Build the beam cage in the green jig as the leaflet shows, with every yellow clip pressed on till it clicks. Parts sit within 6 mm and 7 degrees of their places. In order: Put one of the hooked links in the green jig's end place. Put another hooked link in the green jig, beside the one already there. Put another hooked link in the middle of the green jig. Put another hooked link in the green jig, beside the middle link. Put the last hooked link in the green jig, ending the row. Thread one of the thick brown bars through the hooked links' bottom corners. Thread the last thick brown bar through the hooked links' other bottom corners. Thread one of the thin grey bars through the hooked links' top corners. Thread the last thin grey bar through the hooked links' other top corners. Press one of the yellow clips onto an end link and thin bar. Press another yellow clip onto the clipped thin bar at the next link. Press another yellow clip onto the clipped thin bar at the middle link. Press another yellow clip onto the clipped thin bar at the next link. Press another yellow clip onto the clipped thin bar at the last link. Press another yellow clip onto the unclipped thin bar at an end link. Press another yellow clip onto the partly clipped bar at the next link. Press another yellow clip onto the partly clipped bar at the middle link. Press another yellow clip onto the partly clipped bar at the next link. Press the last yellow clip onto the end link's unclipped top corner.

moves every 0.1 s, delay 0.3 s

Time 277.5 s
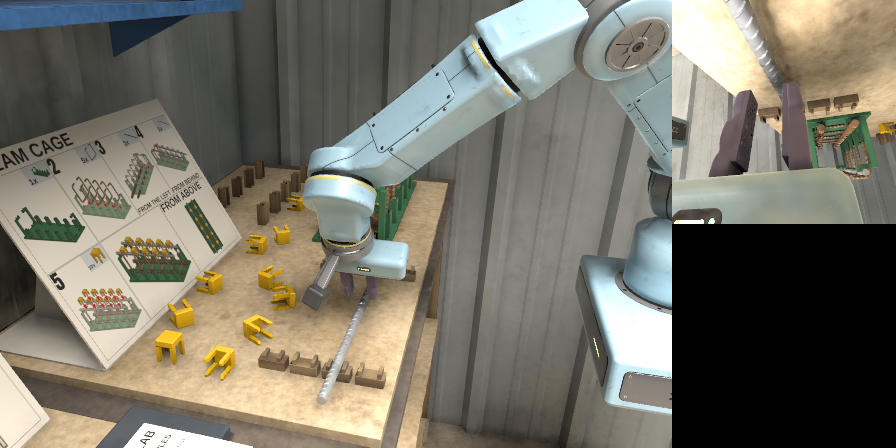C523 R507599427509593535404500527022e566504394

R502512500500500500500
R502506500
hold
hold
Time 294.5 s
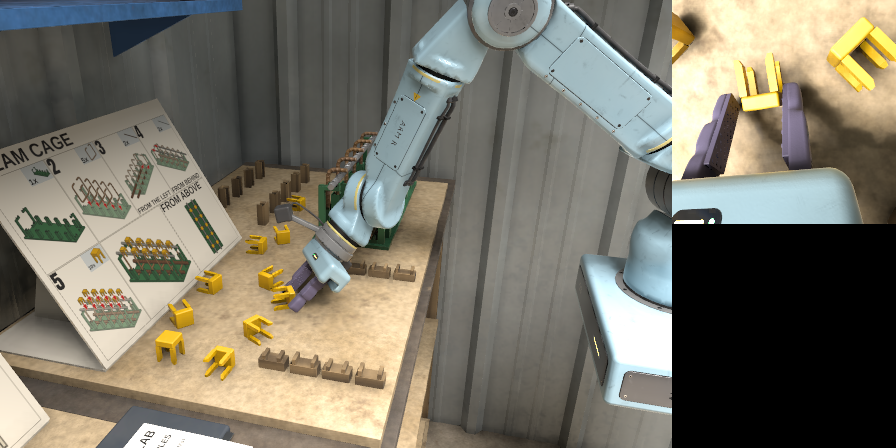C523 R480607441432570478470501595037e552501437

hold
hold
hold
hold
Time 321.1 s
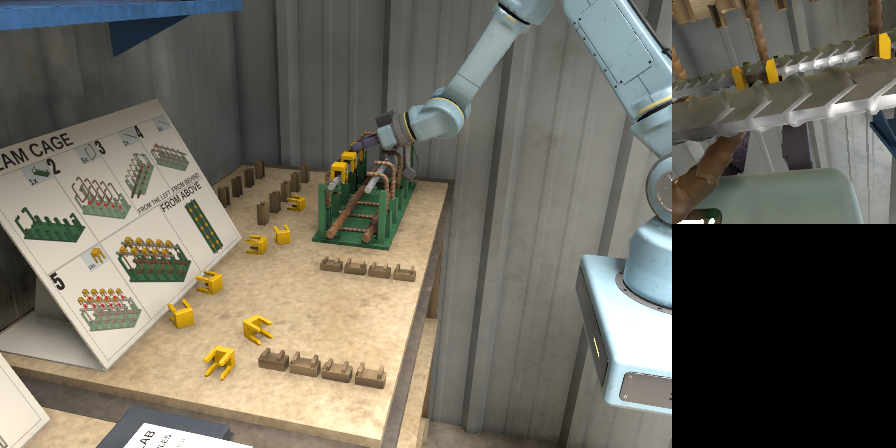C523 R510574540412541523474498404024e596489503

R500499500
hold
R500499500500500500510
R500499500500500500509
hold
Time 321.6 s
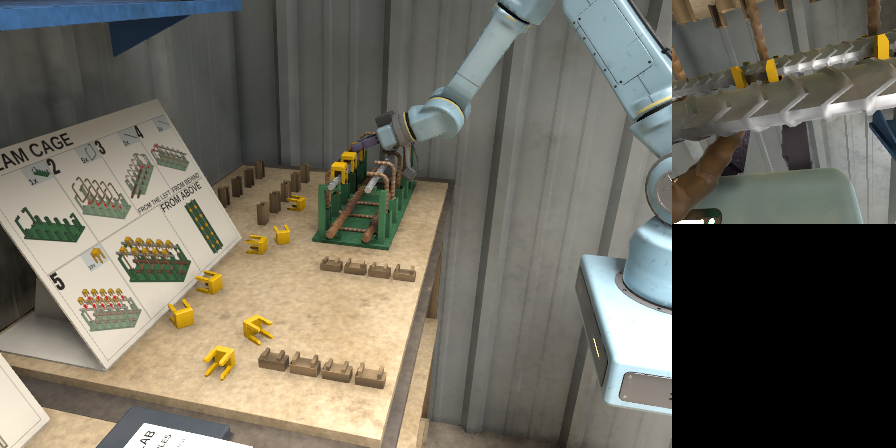C523 R510574540412541523474498404024e596489502

hold
hold
R500501499
R499501498
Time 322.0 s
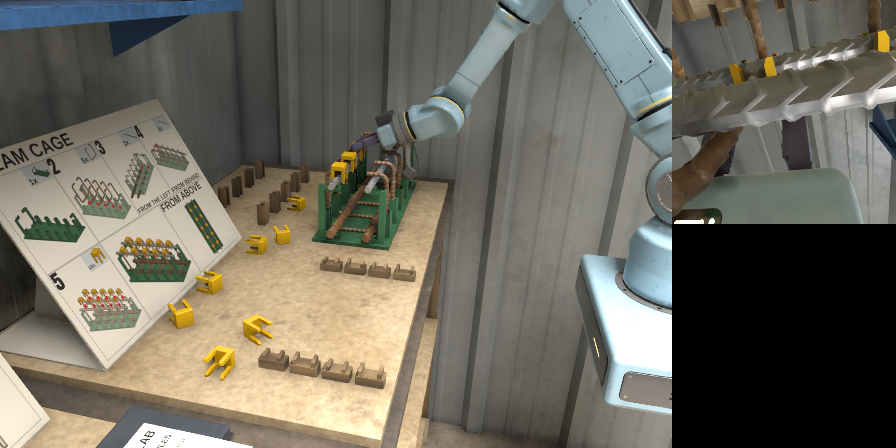C523 R509574540412541523474498404034e596489502

R499501498
hold
hold
hold
R502494499
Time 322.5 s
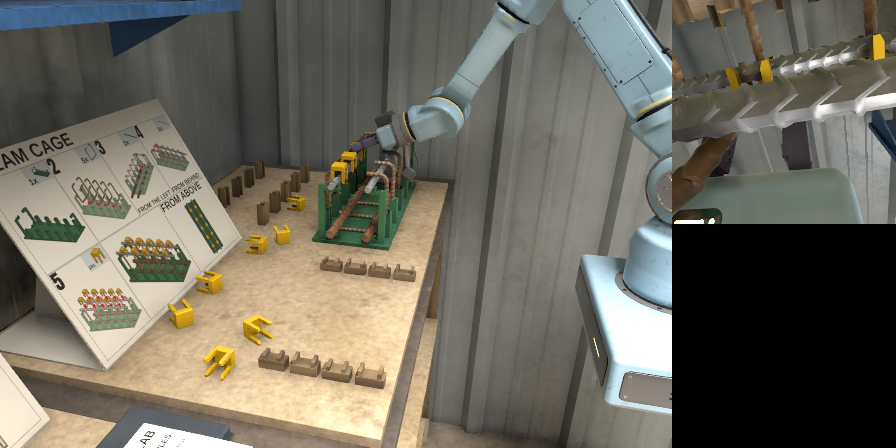C523 R509574539412541523474498404034e596489502

R503487499
R505479498498501500500
R505476497494503500500
R502479494485507500500
R497486491475512500500
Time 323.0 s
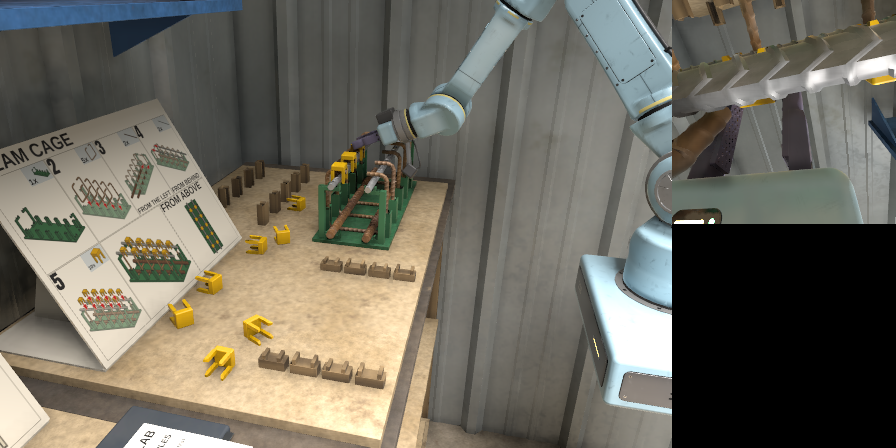C523 R510570539412542523474498404034e599485500

R491491486469516500500
R486492481465519500500
R482492477464522500500
R480494475464523500500
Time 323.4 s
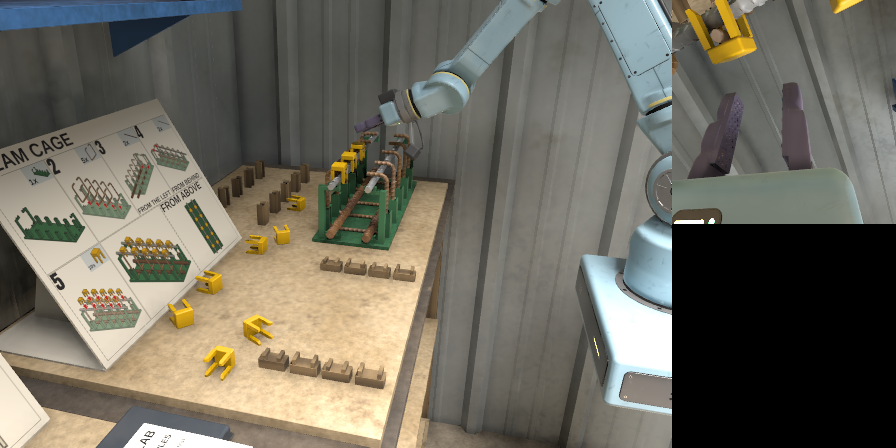C523 R510563536415548523460471413034e604481497

R477495471465524500500
R476498471466525499500
R474501469467526498500
R473504468469527498500
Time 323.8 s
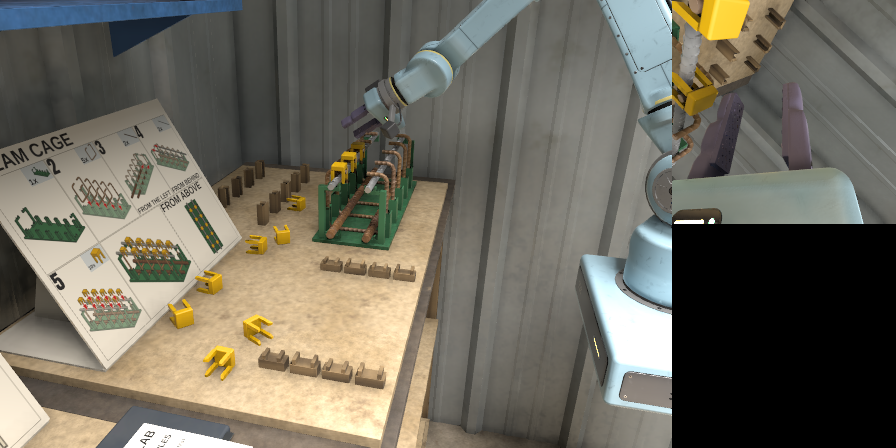C523 R502559525422560520438434458034e602480493

R474509470472527498500
R476513472474526498500
R478520474474527498500
R477526474474529498500
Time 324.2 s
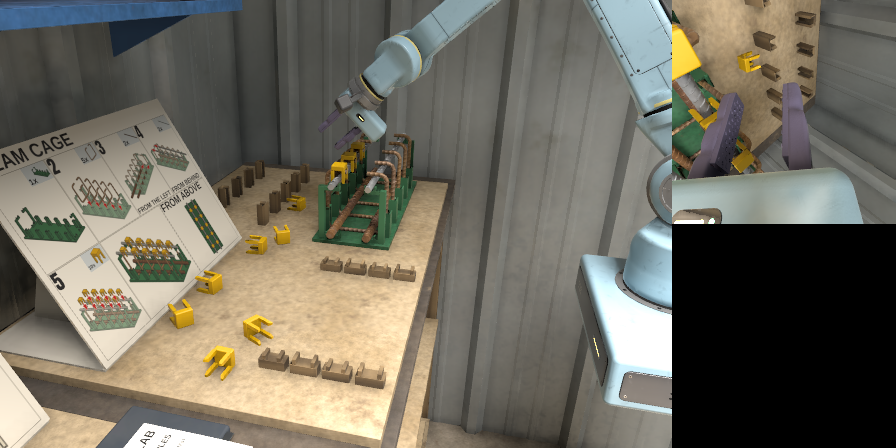C523 R491560511432571517432429521034e588480481

R477533474474531497500
R478538476475533497500e461523475
R481541479476534497500e462527477
R484543482477535496500e464529478
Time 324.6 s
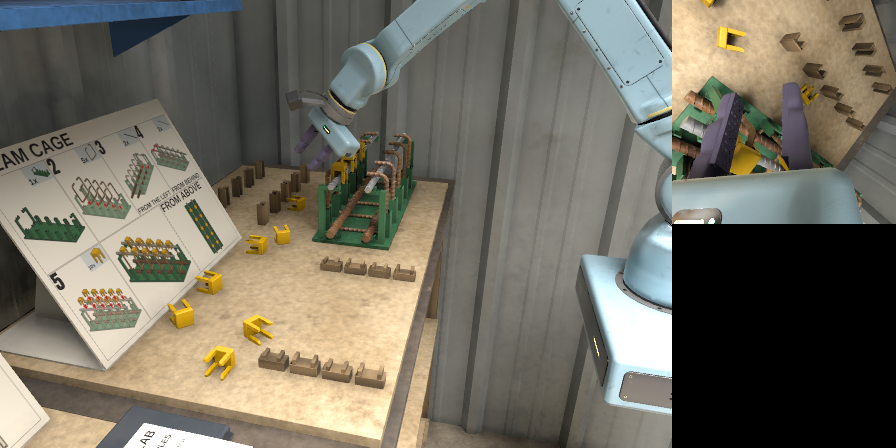C523 R480570499441579514451451573034e572486469

R488539486480532496500
R491535491483529497500
R495526495489520498500
R497518497494510499500
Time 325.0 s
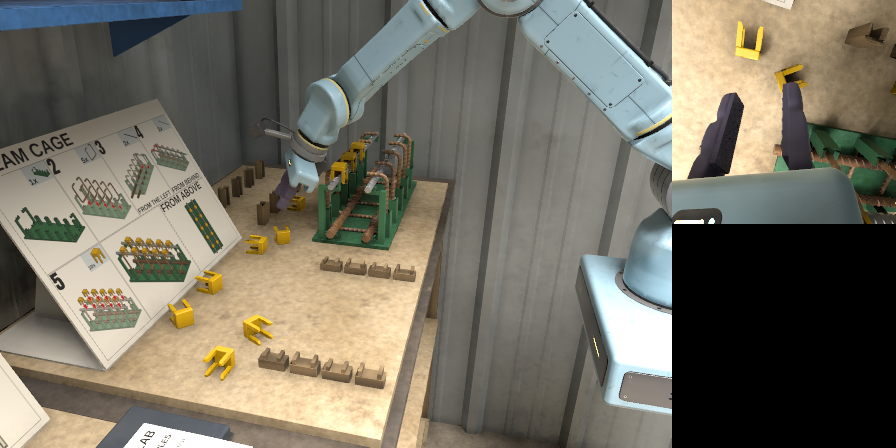C523 R472588490453587510496486599034e556498459

R499509500498504499500
hold
R500500499500500500500
hold
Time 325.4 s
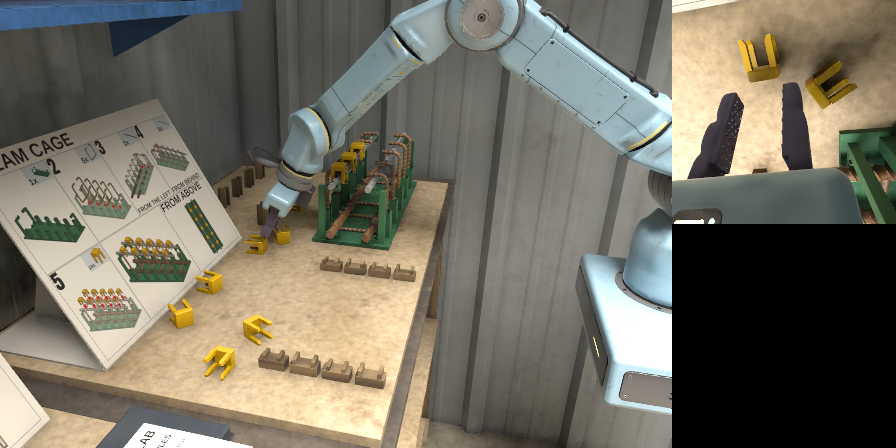C523 R470599488458590508521501598034e550505457

R500500500
R498503500
R496507500
R494512500
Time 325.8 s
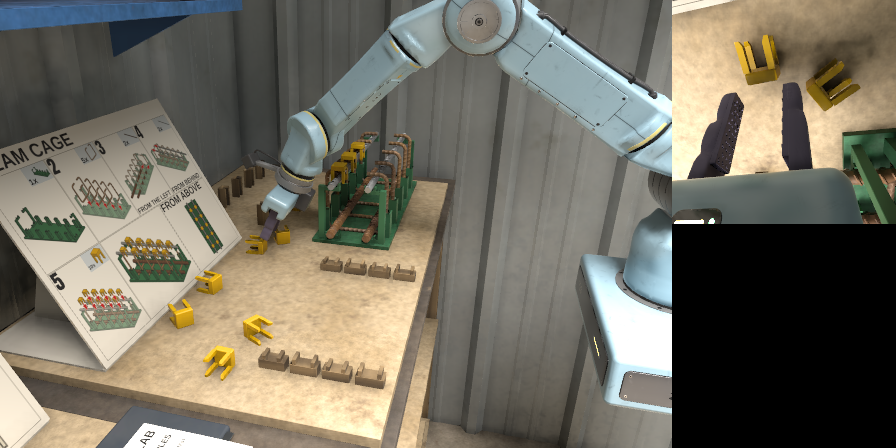C523 R470599488458590509522501598034e550505456

R493515500
R494514500
R495511500
R497507500
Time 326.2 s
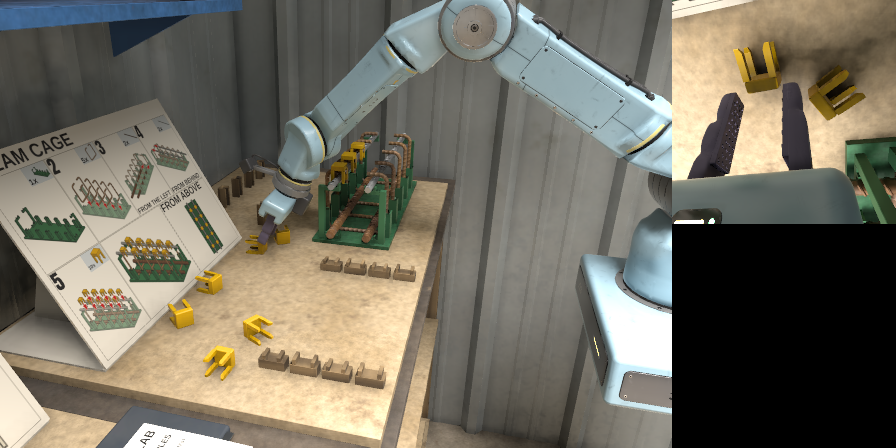C523 R468603488458591509522501598034e548509457

hold
hold
R500500499500500500466
hold
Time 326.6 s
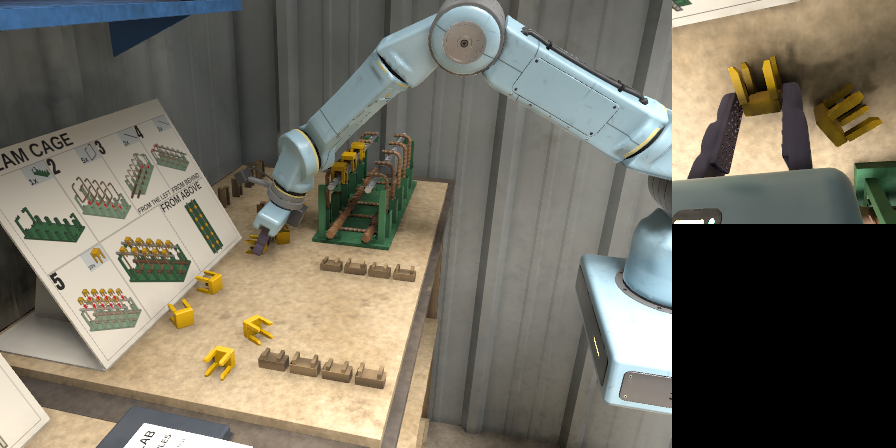C523 R466607488458590509522501598034e546512457

hold
hold
hold
hold
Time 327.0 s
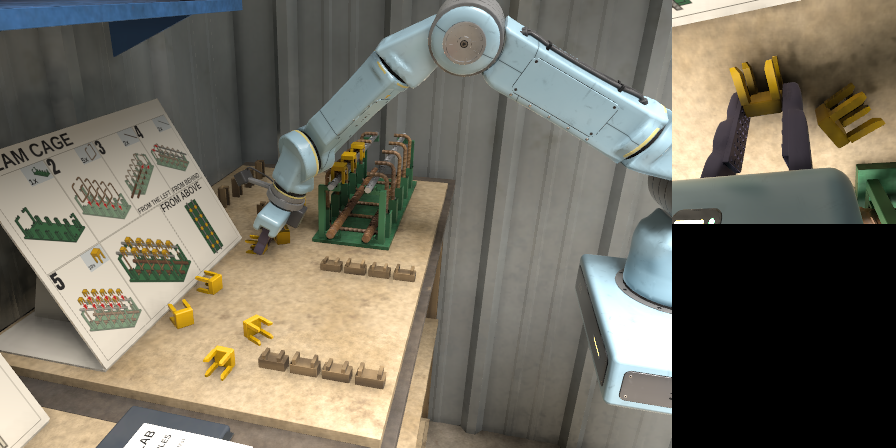C523 R466607488458590509522501598025e546512457

R500493500
R500486500500499500500
R500475501502496501500
R501466504505491501500
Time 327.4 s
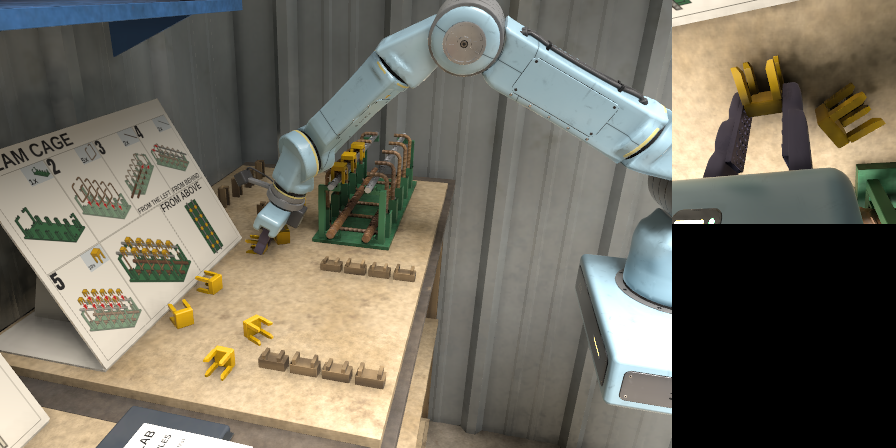C523 R466607488458590509522501598025e546511457

R507459511511480502500
R512454519518470504500
R517454526522466504500
R520457530523466503500
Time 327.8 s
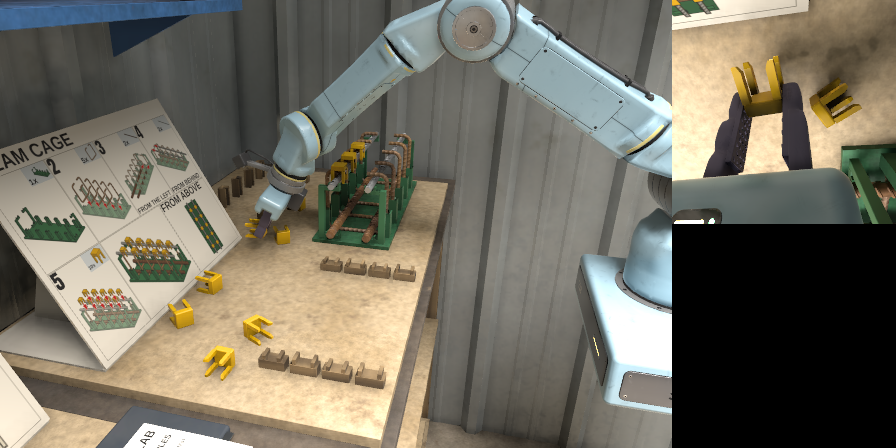C523 R467595489456589509511495599025e552502458

R523462534524466503500
R525466535524468503500
R524472535523471503500
R524477535523474502500
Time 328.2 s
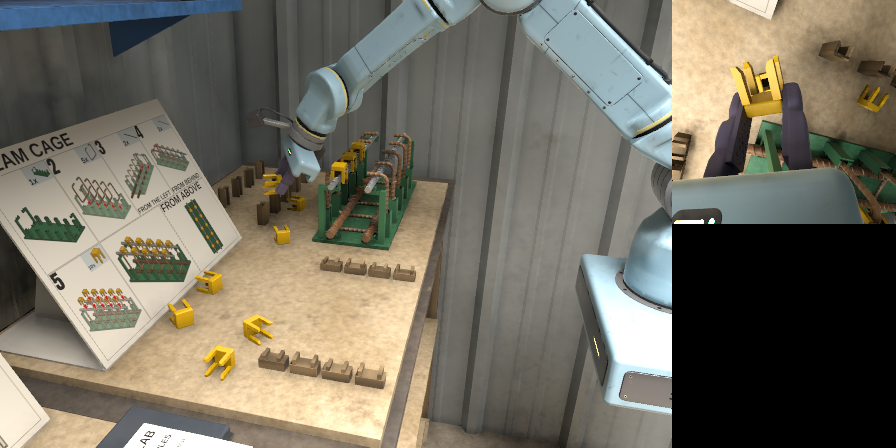C523 R475575501445582513463461585025e569488471

R524481535523475502500
R524484534524475502500
R525488537525476502500
R526492537527476501500
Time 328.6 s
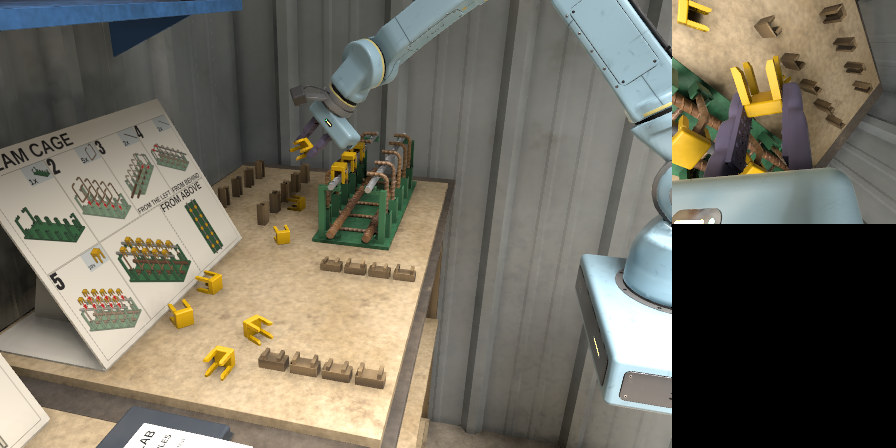C523 R486563517435574516437435543025e586483486

R527495538529475501500
R528498539532475501500
R527502539534475501500
R525505534535476501500
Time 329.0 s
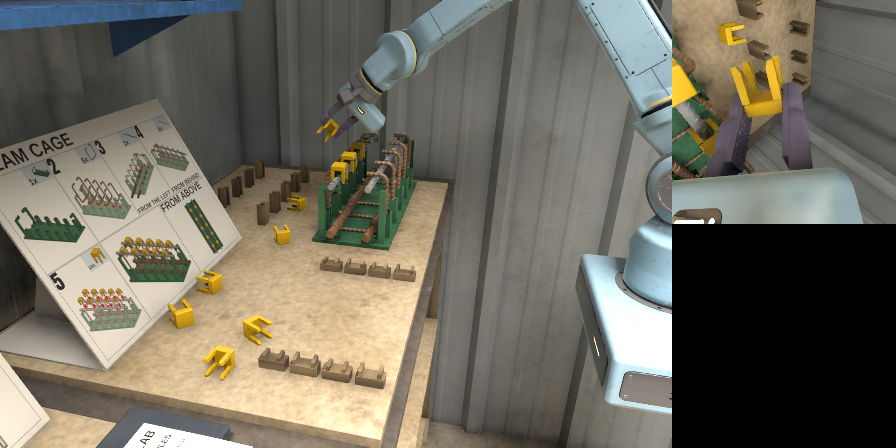C523 R497558533427566519432428488025e603485502

R522507530535478501500
R518509525536479500500e519515518
R513511519534482499500e507509509
R509512513529485499500e498504503
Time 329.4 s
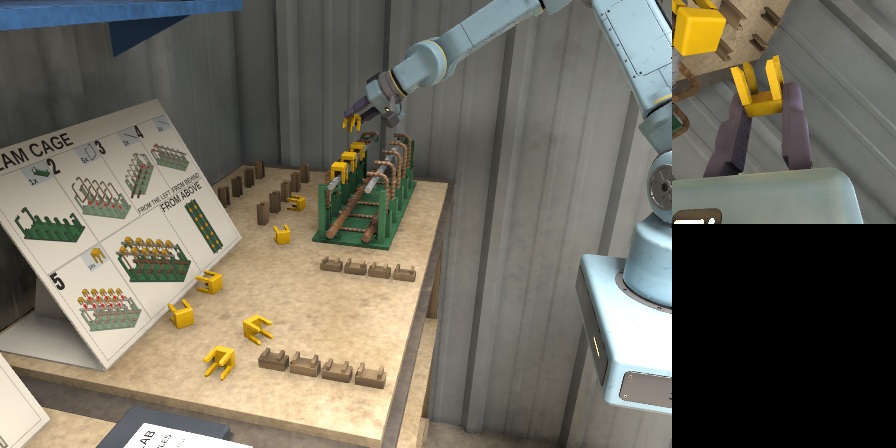C523 R509559549419554522448450431025e618493516

R506511508521489500500e493501500
R503510504513494500500e493501500
R501506502506498500500e495501500
hold
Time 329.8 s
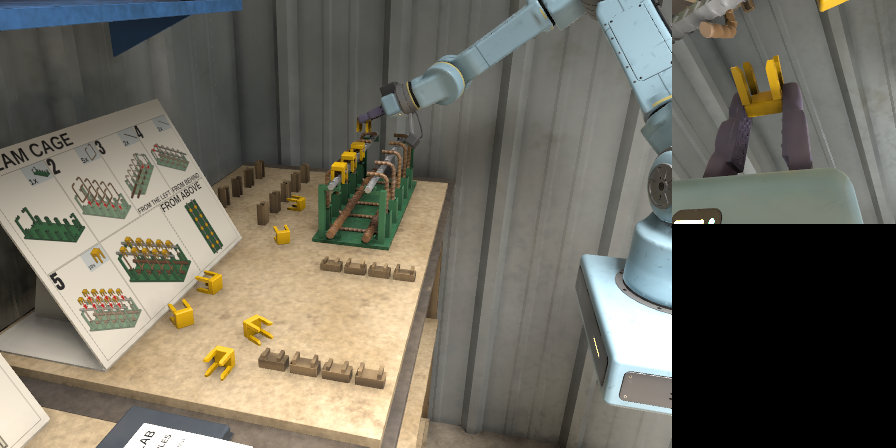C523 R514564557413544523470491405025e619496519

R500500500500500500500
hold
R500501500
R501505501
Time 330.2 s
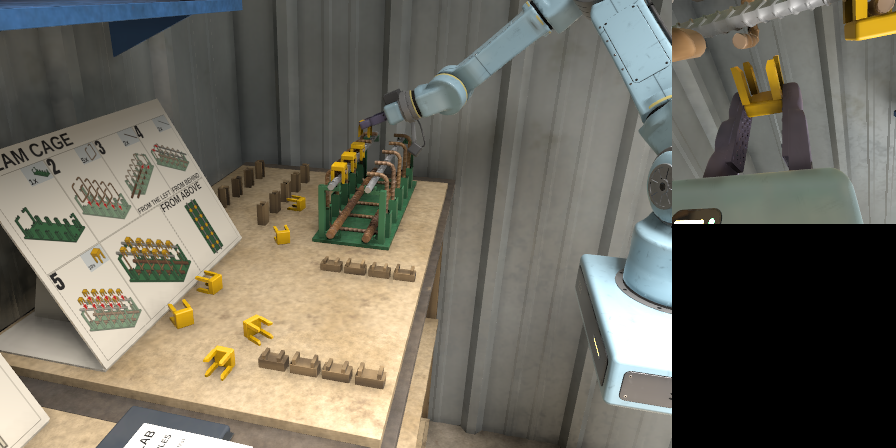C523 R515566558412542524473499404025e618496519

R501511501
R501514501
R500514500
R500512501
R500511500
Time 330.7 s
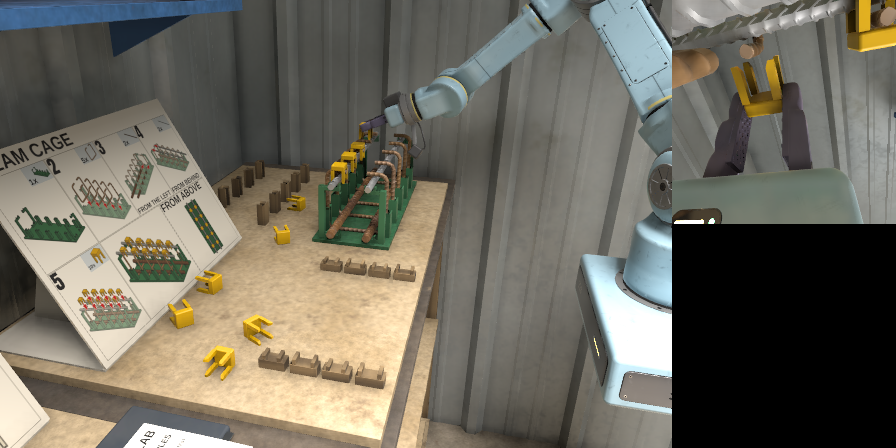C523 R515569558412542524473498404025e617498520

R500510500
R500510500
R500511500
R500510500498500498500
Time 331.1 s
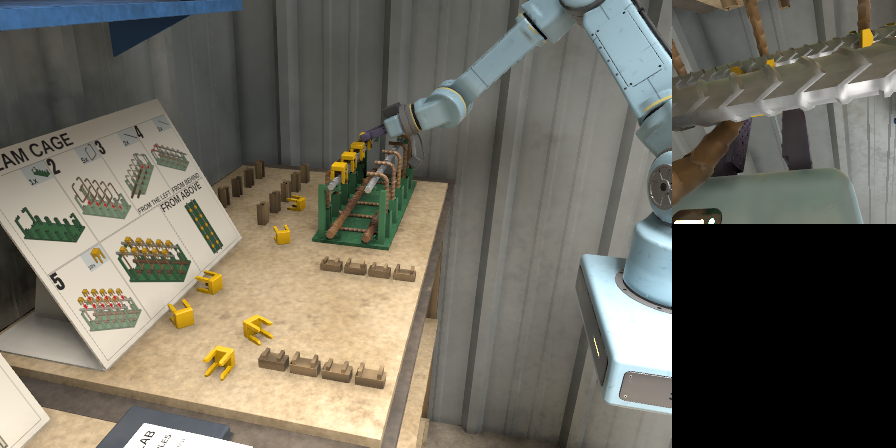C523 R515574558412541524473499404025e615500521

hold
hold
R501506500
R501502501
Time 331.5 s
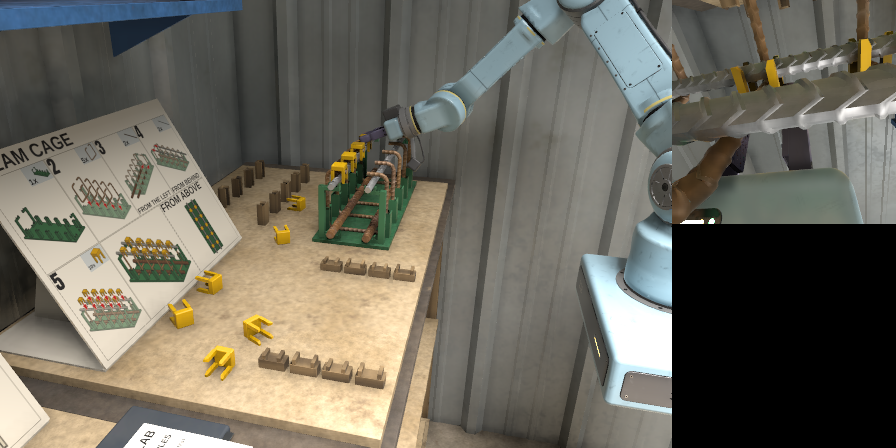C523 R515574558412541524474500404025e615500521

R501500501
R501499500
hold
hold
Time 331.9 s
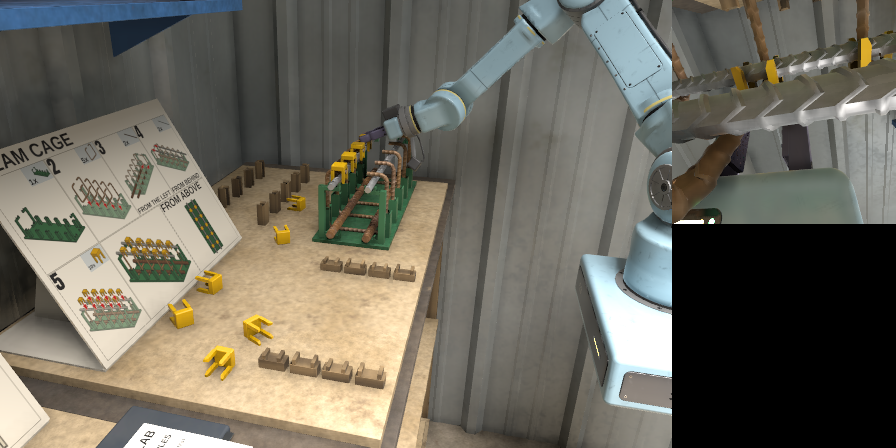C523 R515574558412541524474499404025e615500521

R501499500500500499510
R501499500500500499509
hold
hold
R500501500
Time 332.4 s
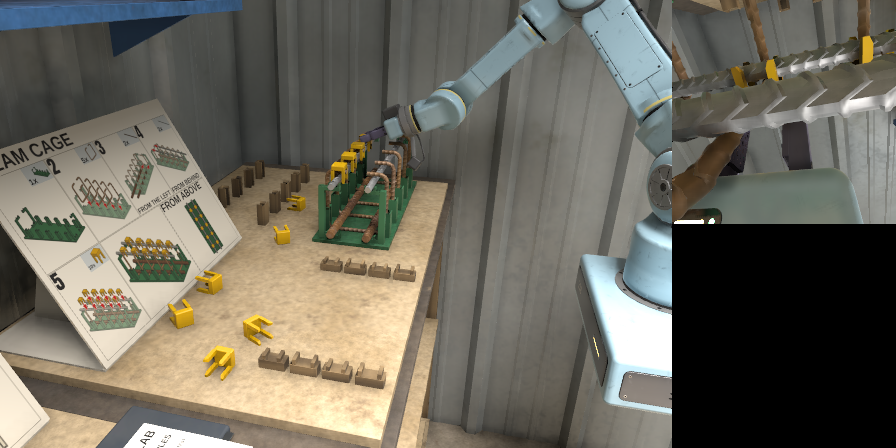C523 R515574558412542523474499404029e615500521

R499501498
hold
hold
R500501500
hold
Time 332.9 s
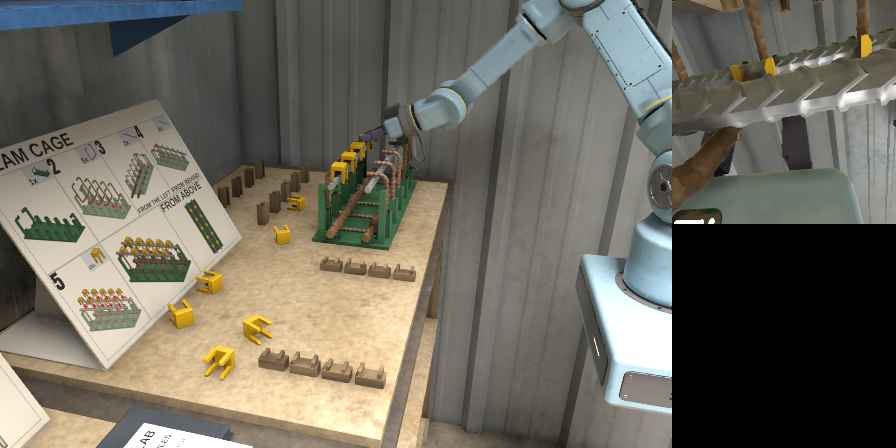C523 R515574558413542523473499404034e615499521

hold
R502493499
R504485499
R506477498499501501500
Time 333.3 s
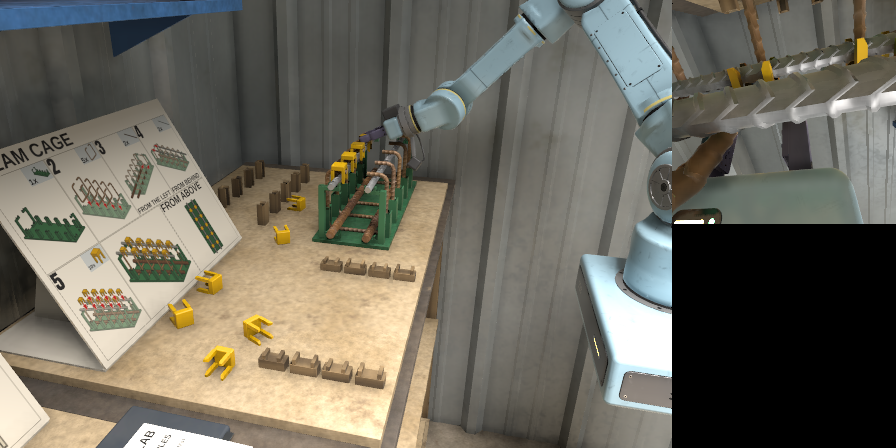C523 R515574557413542524473499404034e615499521

R506474496496504501503
R502479492491510500500
R496486488487516500500
R491492483484520501500
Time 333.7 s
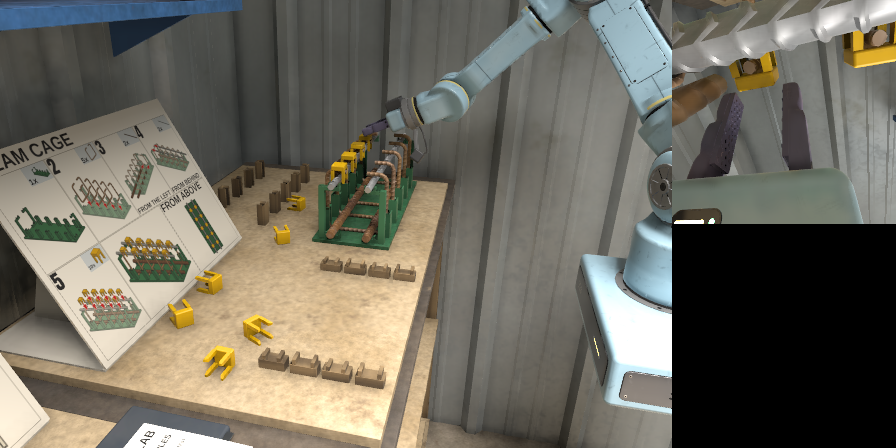C523 R517567557413542524472497404034e619494517

R490493479483522503500
R489493477484522504500
R488493476485521504500
R486494474486520504500
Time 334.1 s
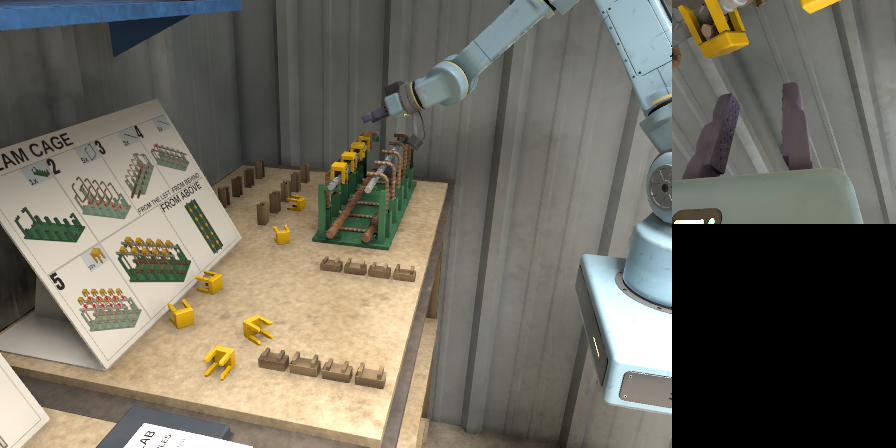C523 R515561550419547536449477417037e608483502

R485494473487519505500
R485495472488518506500
R485496472488517506500
R484496471488517507500
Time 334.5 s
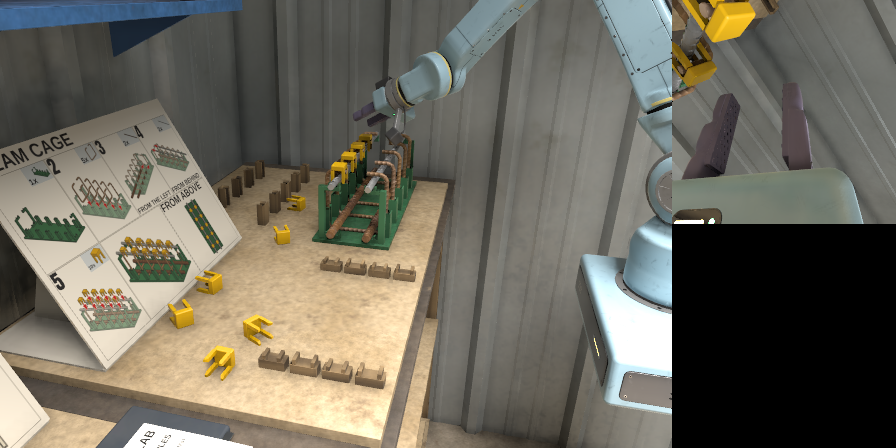C523 R509558539429551548430456444037e596477484

R483498468488518508500
R482499467488518508500
R480502466487517509500
R479504464486517510500
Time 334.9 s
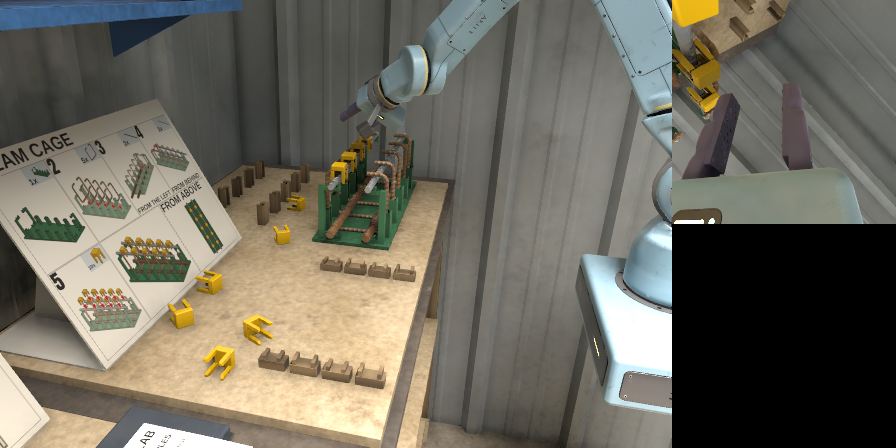C523 R502556527437554556425440473037e587475467

R477508460484519512500
R474513453482522514500
R471519448480523515500
R470524448479522516500
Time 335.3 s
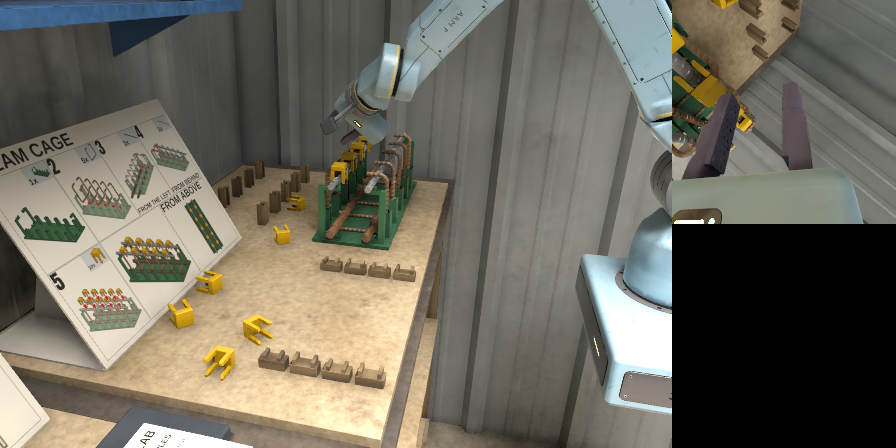C523 R493557511444558559432427507037e578477454

R471529449479521516500
R472532451478520516500
R472535452477520516500
R472538454475520516500
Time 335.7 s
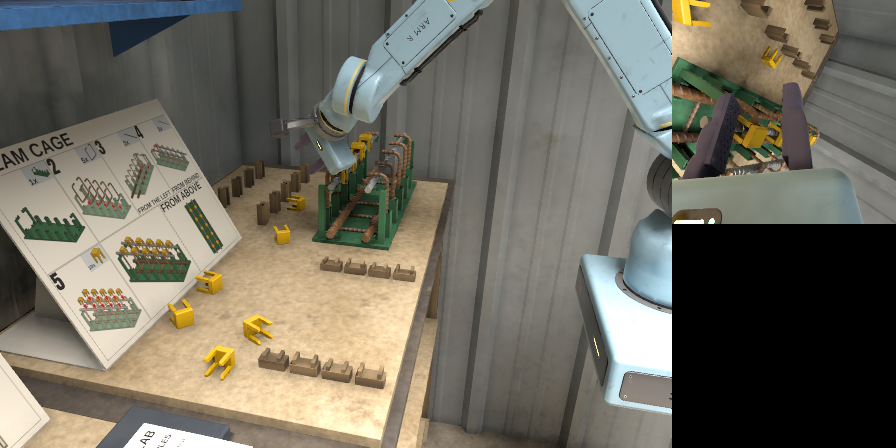C523 R481566488450564558460423550037e567485444

R472540455472521516500
R474539457469522516500
R477536463469522515500
R482528473471520512500
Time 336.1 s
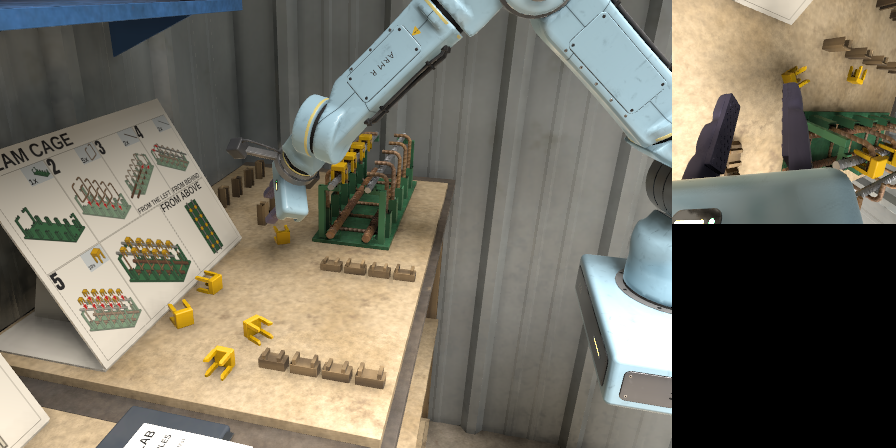C523 R468582467450572548498444583037e555497437

R487520482475515509500
R491514491483510505500
R495508496491505503500
R498503499496502501500
